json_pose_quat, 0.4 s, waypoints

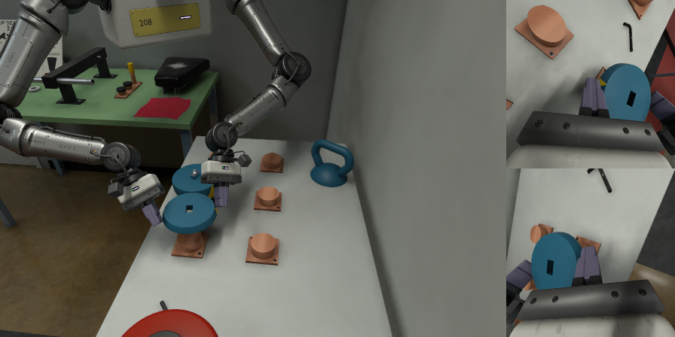R 477 -248 100, 72 11 -69, -19 -92 -34, 0. L 511 -87 99, 61 -40 -69, -20 -92 35, 0. Base. Camera 1061 -359 653, -67 45 -59, 56 83 0
{"right": {"position": [0.477, -0.248, 0.100], "rotation": [0.124, -0.905, 0.159, -0.374], "gripper": 0.000}, "left": {"position": [0.511, -0.087, 0.099], "rotation": [0.203, 0.918, -0.035, 0.339], "gripper": 0.000}, "base": [0.000, 0.000, 0.000]}

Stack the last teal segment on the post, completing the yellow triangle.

{"right": {"position": [0.407, -0.198, 0.129], "rotation": [0.096, -0.876, 0.269, -0.389]}, "left": {"position": [0.470, -0.071, 0.130], "rotation": [0.257, 0.904, -0.150, 0.308]}}
